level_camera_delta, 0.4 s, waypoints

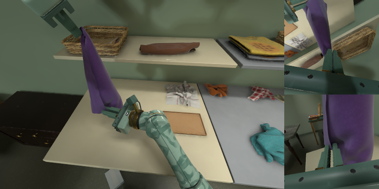R -143 363 261, -91 17 37, 37 -8 93, 8. L -162 83 295, 6 81 59, -68 -40 62, 1. Base. Head 6 46. Camera 1405, 0 72 70, 100 0 0

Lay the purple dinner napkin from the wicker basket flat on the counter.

R500500502500500500495 L500500500500500500499 B500500500
